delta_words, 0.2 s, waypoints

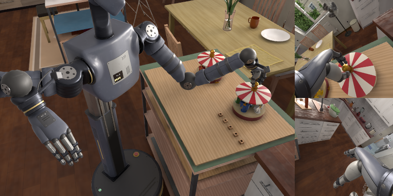R -272 574 440, 0 100 0, 76 0 -65, 96, tips 15 -12 123, 21 106 124, 4 106 125, -13 107 122, -28 104 102. L 531 828 1004, 0 100 -1, -87 -1 -50, 25, tips 16 -26 124, 24 -66 125, 7 -67 125, -10 -43 56, -22 -42 51. Base. Camera 1903, -4 67 74, 100 5 0

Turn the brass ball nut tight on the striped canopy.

R right 0 L right 1 up 1 tipaway 1 ccw 28t500499500i500499500m500500500r500500500l501501501 B500500500
